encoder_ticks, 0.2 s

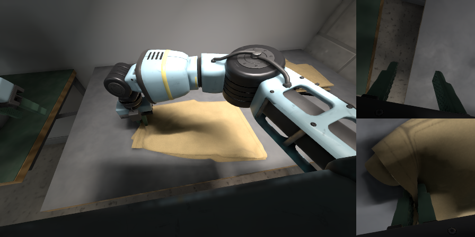R joints 121 -6 -102 69 94 -82 75, 507 85 817, 0 -6 -100, 0 -100 6, 9. L joints 148 72 -108 115 90 -83 42, 492 379 958, 26 1 -97, 0 -100 -1, 55. Torso joints 354. Base. Head -9 54. Camera 204 -11 1244, 58 -9 -81, -15 -99 0
3425,1979,892,2838,3115,1110,2905,9,3732,2871,815,3359,3075,1107,2530,55,354,0,0,2048,1949,2666

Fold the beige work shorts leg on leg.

3422,1982,889,2842,3112,1112,2907,7,3731,2870,815,3359,3075,1107,2530,55,354,0,0,2048,1950,2667
